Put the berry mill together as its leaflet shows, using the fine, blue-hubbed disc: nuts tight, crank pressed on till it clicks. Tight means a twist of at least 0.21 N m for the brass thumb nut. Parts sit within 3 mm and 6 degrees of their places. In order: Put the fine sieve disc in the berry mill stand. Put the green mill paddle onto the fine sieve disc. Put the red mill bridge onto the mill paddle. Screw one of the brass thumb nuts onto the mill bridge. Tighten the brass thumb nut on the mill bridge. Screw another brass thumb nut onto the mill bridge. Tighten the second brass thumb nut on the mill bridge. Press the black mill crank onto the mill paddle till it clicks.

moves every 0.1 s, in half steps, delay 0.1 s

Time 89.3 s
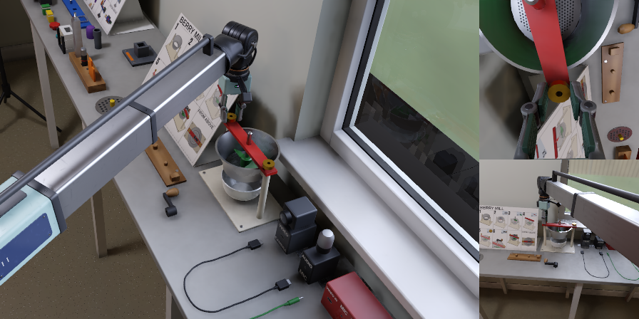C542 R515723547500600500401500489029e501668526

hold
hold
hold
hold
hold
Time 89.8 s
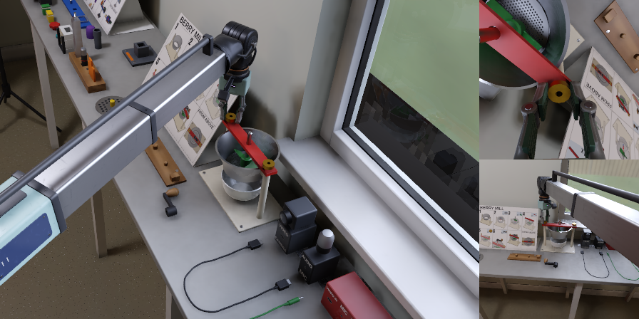C542 R515723547500600500404500527029e501668526

R500500500500452500513
R500500500500402500500
R500500500500362500500
R500500500500346500500
R500500500500342500500
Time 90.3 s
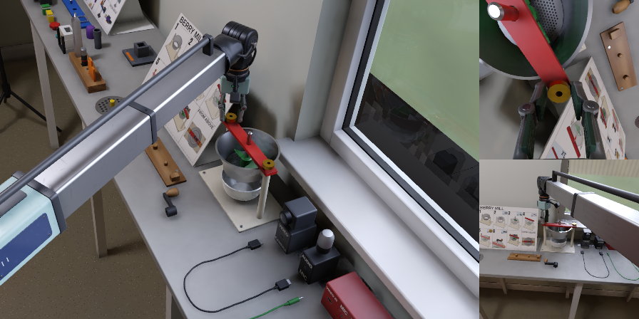C542 R515723547500600500403500476042e501668526

R500500500500340500500
R500500500500340500500
R500500500500340500500
R500500500500340500500
R500500500500340500500
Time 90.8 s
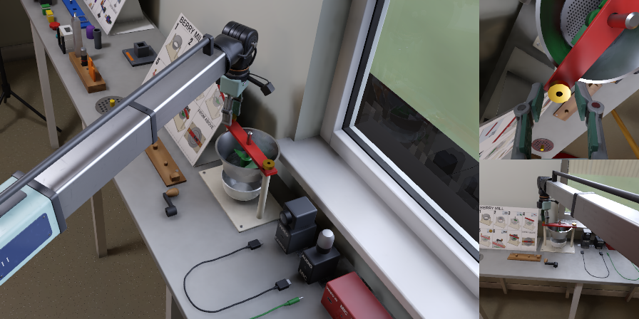C542 R515723547500600500479500402042e501668526

R500500500500338500500
R500500500500338500500
R500500500500340500500
R500500500500340500500
R500500500500340498500
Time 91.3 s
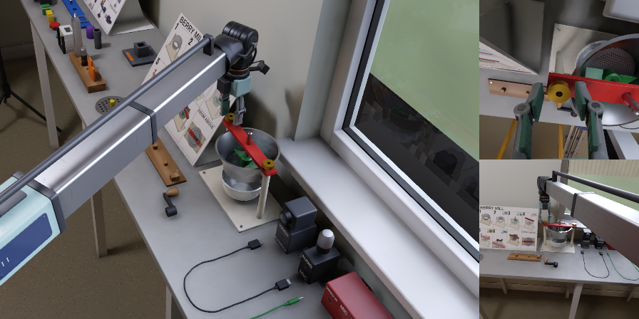C542 R515723547500600500579500439042e501668527

R500500500500340498500
R500500500500340500500
R500500500500340500500
R500500500500338500500
R500500500500338500500
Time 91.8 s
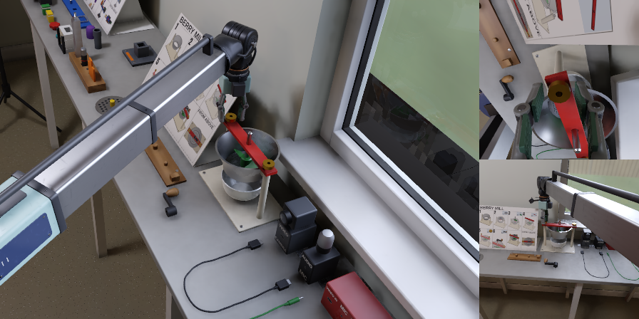C542 R515723547500600500589500545042e501668527

R500500500500340500500
R500500500500340500500
R500500500500340500500
R500500500500356500479
R500500500500438500500
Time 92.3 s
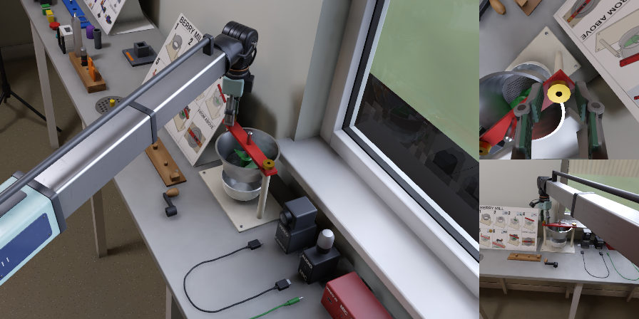C542 R515723547500600500499500600042e501668527

R500500500500534500500
R500500500500608500500
R500500500500644500500
R500500500500656500500
R500502500500660500500
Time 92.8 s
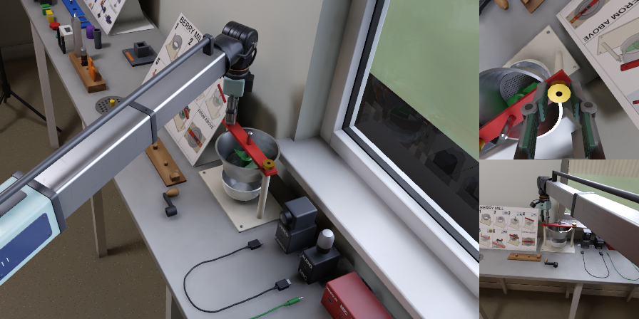C542 R515723547500600500534500594029e501668527

R500502500500660500500
R500502500500660500500
R500502500500660500500
R500502500500660500500
R500502500500662500500
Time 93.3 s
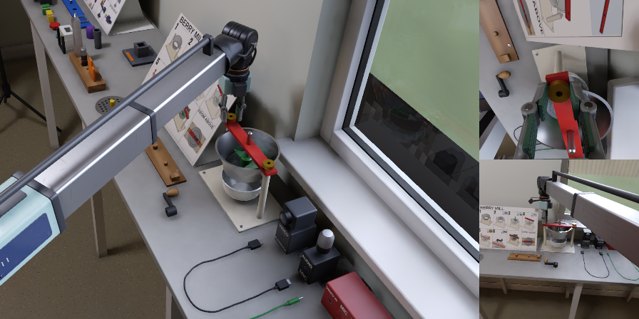C542 R515723547500600500599500510029e501668526

R500502500500662500500
R500502500500662500500
R500502500500660500500
R500502500500660500500
R500502500500660500500
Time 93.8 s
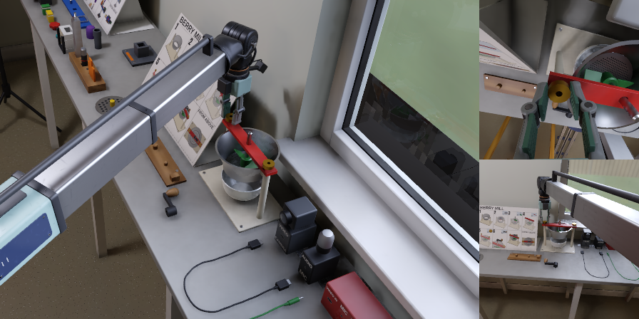C542 R515723547500600500552500415029e501668527

R500502500500660500500
R500502500500660500500
R500502500500662500500
R500502500500662502500
R500502500500662502500
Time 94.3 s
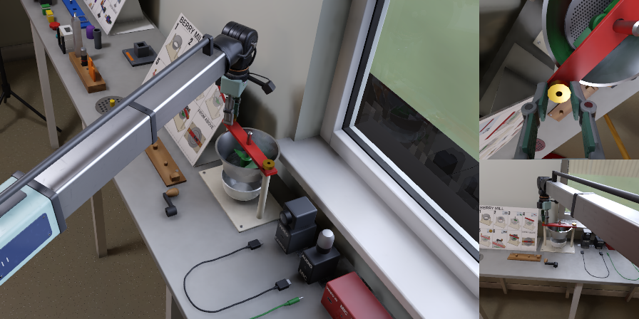C542 R515723547500600500446500416029e501668527

R500502500500660500500
R500502500500660500500
R500502500500652500500
R500502500500610500500
R500502500500564500500
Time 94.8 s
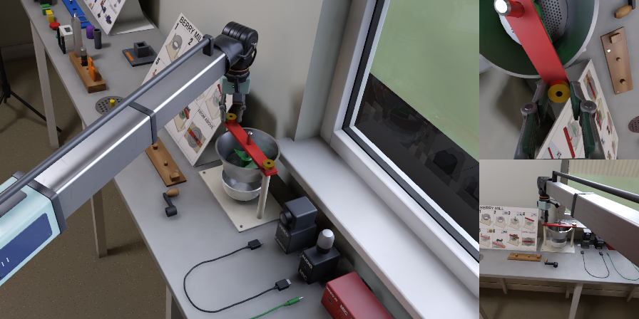C542 R515723547500600500400500509029e501668526

hold
hold
hold
hold
hold
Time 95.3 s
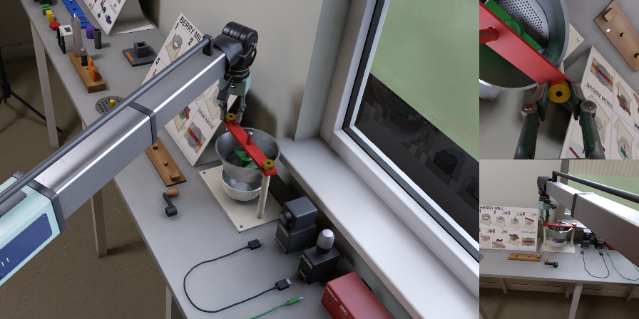C542 R515723547500600500404500528029e501668526

R500500500500448500513
R500500500500398500500
R500500500500360500500
R500500500500346500500
R500500500500342500500
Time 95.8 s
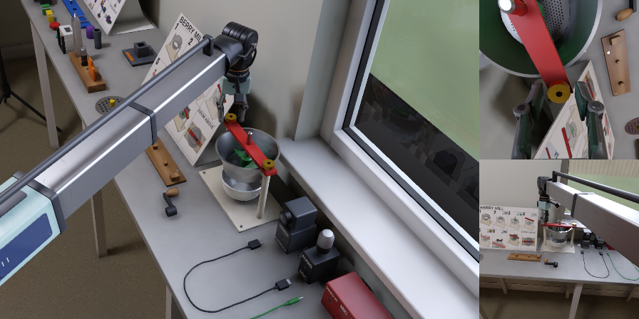C542 R515723547500600500406500465042e501668526

R500500500500340500500
R500500500500340500500
R500500500500340500500
R500500500500340500500
R500500500500340500500
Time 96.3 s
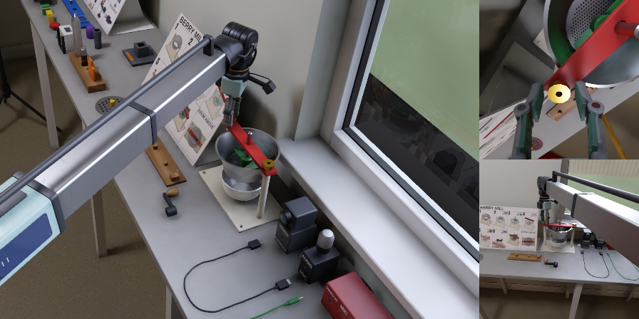C542 R515723547500600500491500400042e501668526

R500500500500340500500
R500500500500340500500
R500500500500340500500
R500500500500340500500
R500500500500338500500
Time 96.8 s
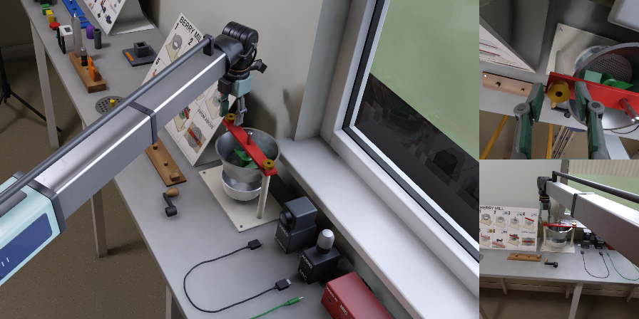C542 R515723547500600500585500448042e501668527

R500500500500338500500
R500500500500340500500
R500500500500340500500
R500500500500340500500
R500500500500340500500
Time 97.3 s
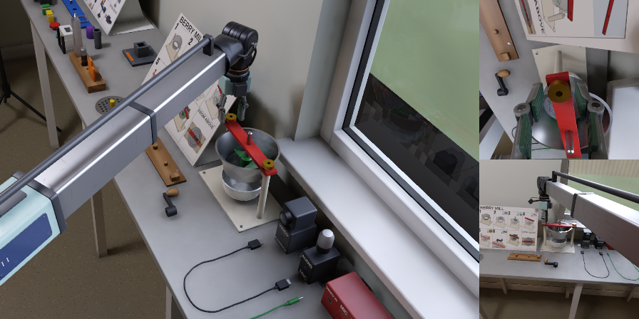C542 R515723547500600500584500555042e501668527

R500500500502340500500
R500500500502340500500
R500500500500338500500
R500500500500356500479
R500500500500438500500
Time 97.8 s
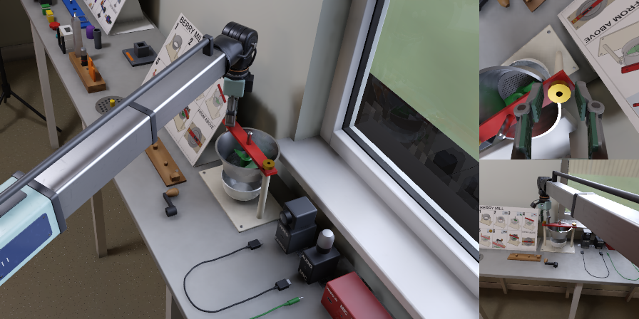C542 R515723547500600500489500599042e501668526

R500500500500534500500
R500500500500608500500
R500500500500644500500
R500502500500656500500
R500502500500660500491
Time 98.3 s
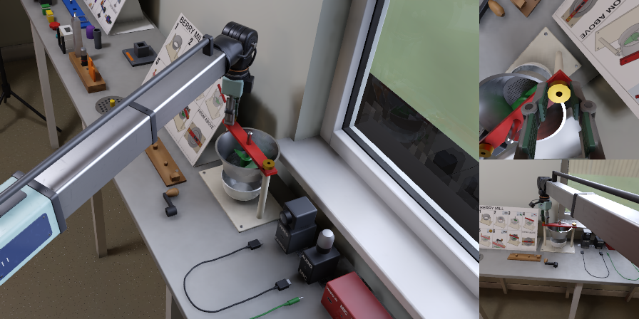C542 R515723547500600500544500590029e501668526

R500502500500660500500
R500502500500660500500
R500502500500660500500
R500502500500660500500
R500502500500662500500
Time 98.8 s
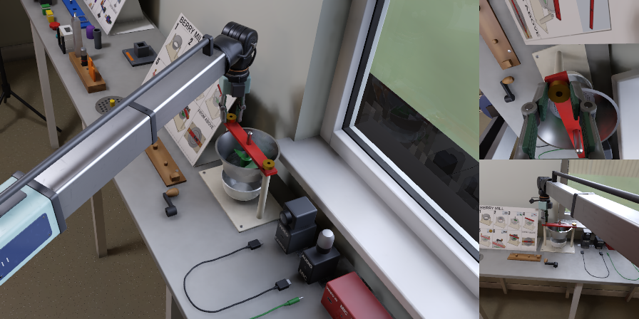C542 R515723547500600500600500499029e501668527

R500502500500662500500
R500502500500662500500
R500502500500660500500
R500502500500660500500
R500502500500660500500
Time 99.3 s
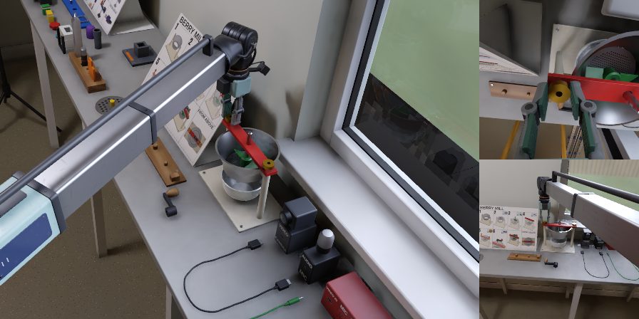C542 R515723547500600500543500409029e501669527

R500502500500660500500
R500502500500660500500
R500502500500662500500
R500502500500662500500
R500502500500662500500
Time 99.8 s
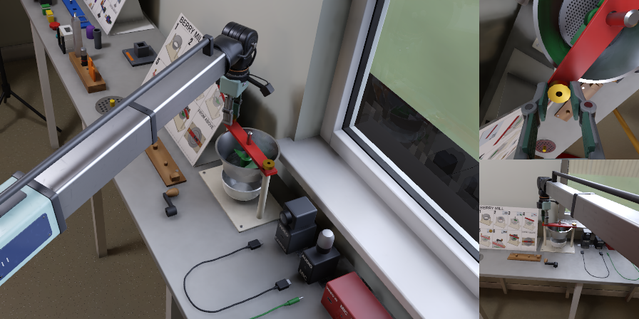C542 R515723547500600500437500423029e501669527

R500502500500660500500
R500502500500660500500
R500502500500652500500
R500502500500610500500
R500502500500564500500
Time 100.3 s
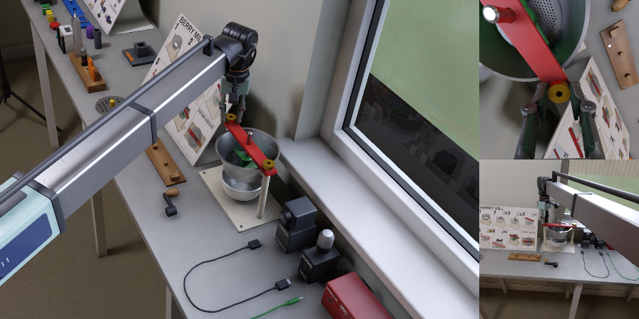C542 R515723547500600500401500516029e501669527

hold
hold
hold
hold
hold
R500500500500498500513
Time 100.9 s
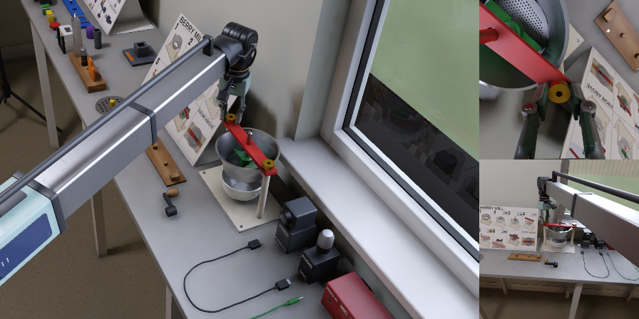C542 R515723547500600500404500528029e501669527

hold
hold
hold
R500500500
hold
R500500500500474500500
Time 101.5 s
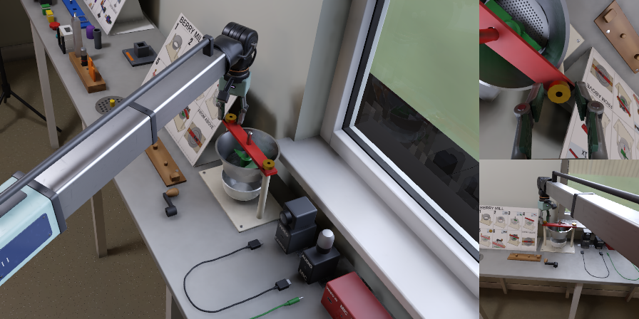C542 R515723547500600500404500527042e501669527

R500500500500428500500
R500500500500384500500
R500500500500358500500
R500500500500348500500
R500500500500346500500
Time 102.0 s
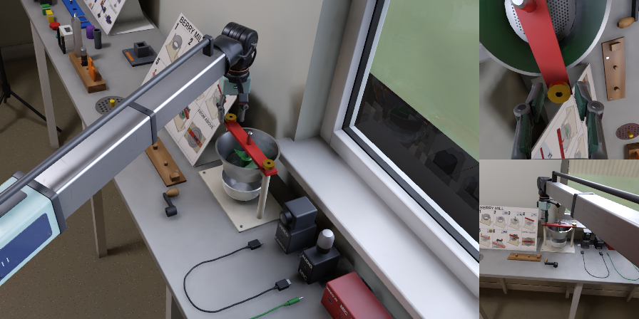C542 R515723547500600500410500456042e501669527

R500500500500344500500
R500500500500344500500
R500500500500342500500
R500500500500342500500
R500500500500342500500
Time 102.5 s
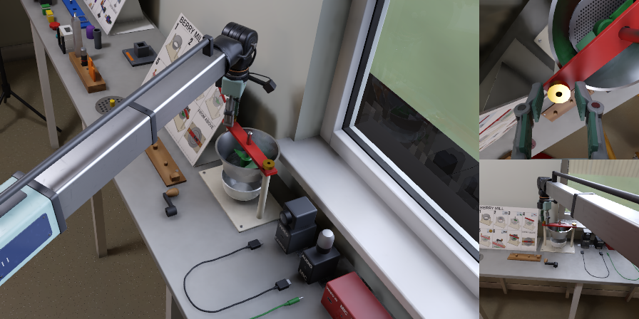C542 R515723547500600500498500400042e501669526

R500500500498344500500
R500500500498344500500
R500500500500344500500
R500500500500342500500
R500500500500342500500
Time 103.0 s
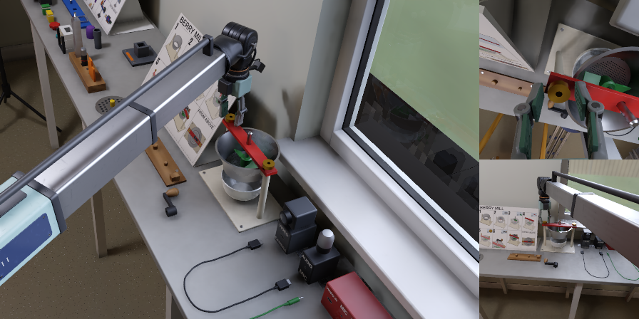C542 R515723547500600500588500452042e501669527

R500500500500344500500
R500500500500344500500
R500500500500344500500
R500500500500342500500
R500500500500342500500
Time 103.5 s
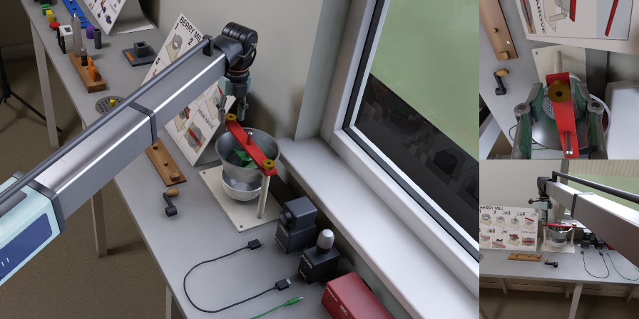C542 R515723547500600500583500556042e501669526

R500500500500342500500
R500500500500344500500
R500500500500344500500
R500500500500370500500
R500500500500416500500
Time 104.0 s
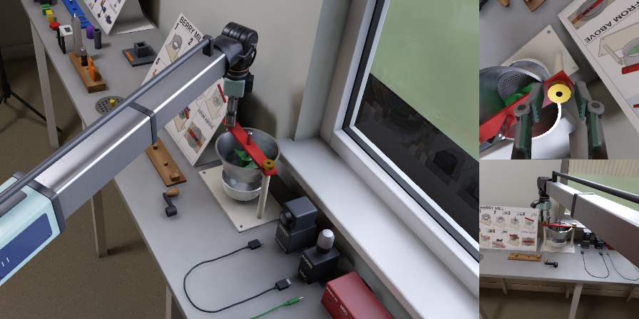C542 R515723547500600500490500600042e501669526

hold
hold
hold
hold
R500500500500500500460
R500500500500500500460
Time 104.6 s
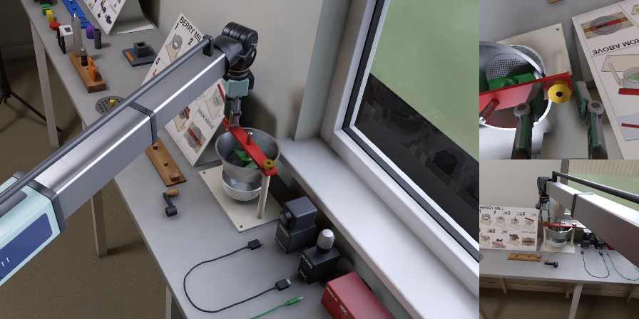C542 R515723547500600500473500596042e501669526

R500500500500500500460
R500500500500500500470
R500500500500508500500
R500500500500546500500
R500500500500590500500
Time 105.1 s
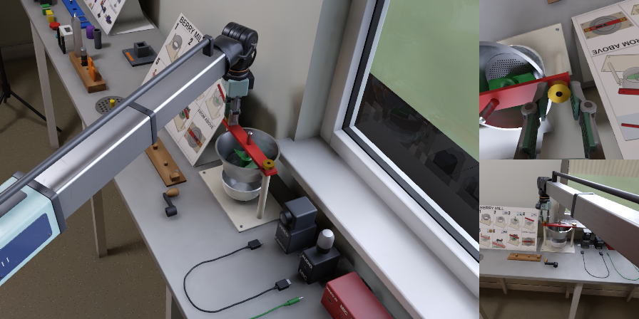C542 R515723547500600500475500597028e501669526

R500502500500626500500
R500502500500642500500
R500502500500648500500
R500502500500650500500
R500502500500650500500
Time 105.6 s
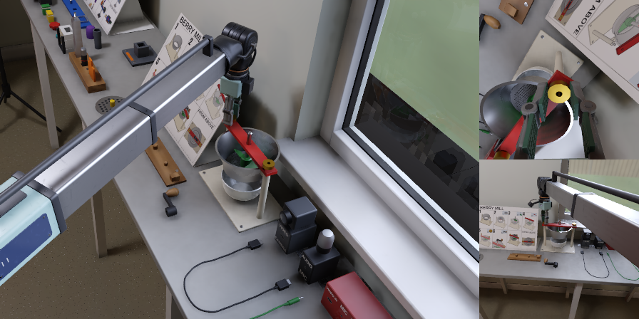C542 R515723547500600500559500581028e501669526

R500502500500650500500
R500502500500650500500
R500502500500650500500
R500502500500650500500
R500502500500652500500
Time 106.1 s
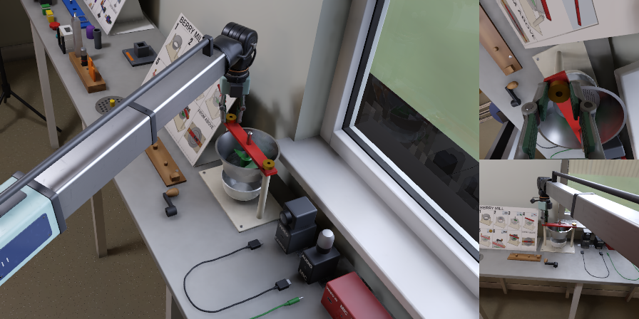C542 R515724547500600500599500489028e501669527

R500502500500652500500
R500502500500652500500
R500502500500650500500
R500502500500650500500
R500502500500650500500
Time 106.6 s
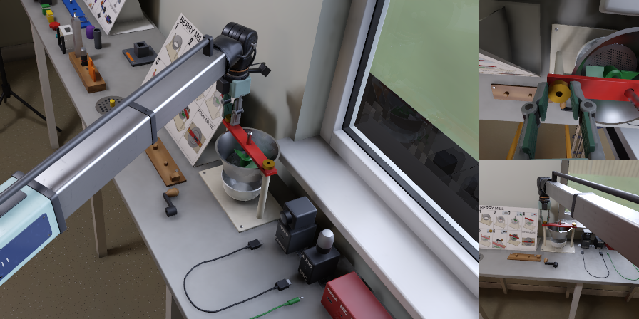C542 R515724547500600500540500408028e501669527

R500502500500650500500
R500502500500650500500
R500502500500648500500
R500502500500638500500
R500502500500622500500
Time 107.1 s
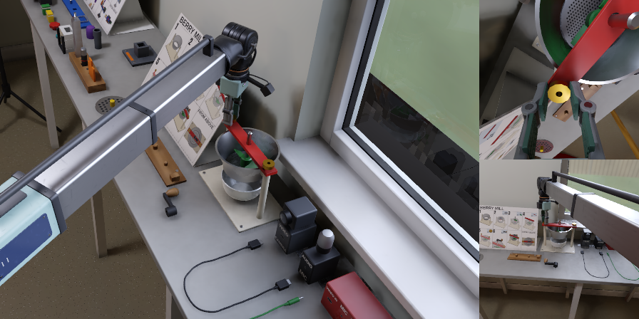C542 R515724547500600500441500419028e501669527

R500502500500598500500
R500502500500574500500
R500502500500548500500
hold
hold
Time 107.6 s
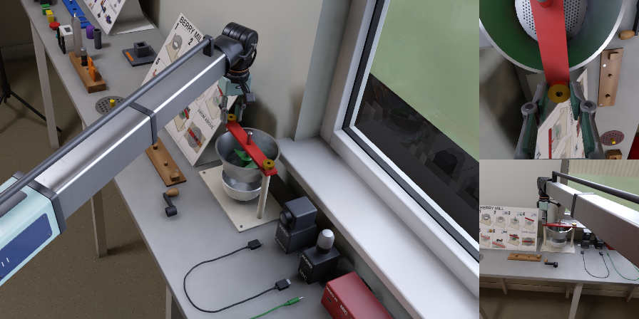C542 R515724547500600500407500464028e501669527

hold
hold
hold
R500502500500502500518
hold
hold
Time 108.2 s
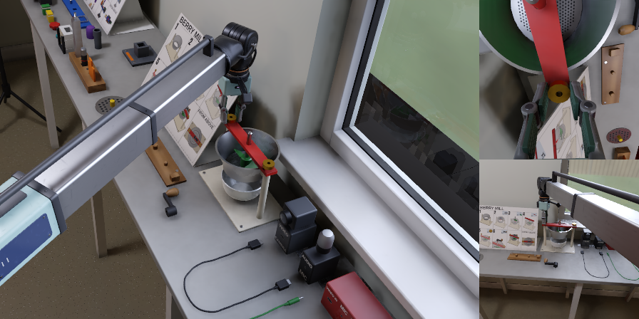C542 R515724547500600500406500467038e501669527

hold
R500498500
hold
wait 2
R500486500
R500474500
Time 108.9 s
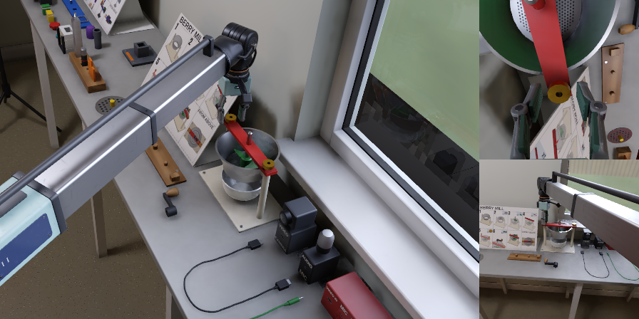C542 R515723547500600500405500467047e501669527

R495460497
R486456492500500500504
R461462474502498500500
R435472455502496500500
R411500430502492502500
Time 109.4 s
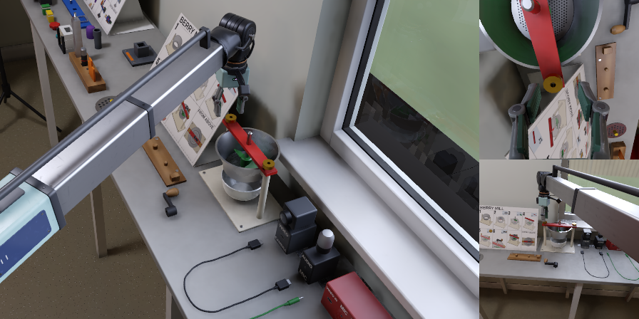C542 R510716544500600501406500467051e496662523

R398528416504490501500
R396558406504488501500
R400578406506488501500
R407594409506488501500
R413604412504488501500
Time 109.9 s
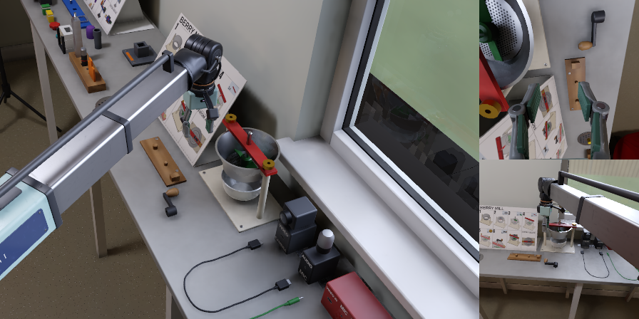C542 R490727526499600504409501459051e477672503

R422614414504488501500
R433620420504488501500
R450618434504490499500
R469608449504492499500
R487584470
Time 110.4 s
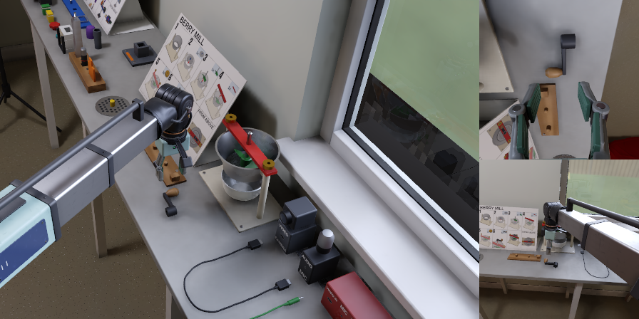C542 R477750511499600507412502453051e465692486

R502558486
R505532495
R506516499
hold
hold
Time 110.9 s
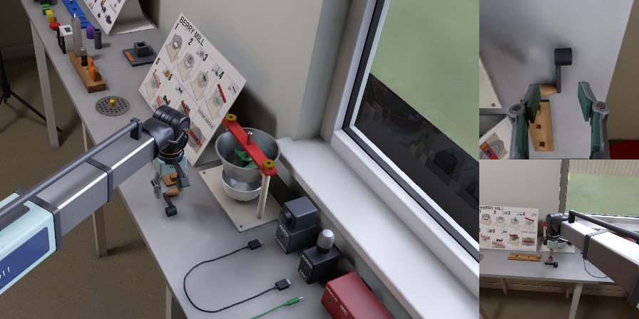C542 R477758510499600508412502452051e465699484

R500500500
hold
R500506500500500500476
R504520497500502500500
R506538497500504500500
R504552499
R502554502
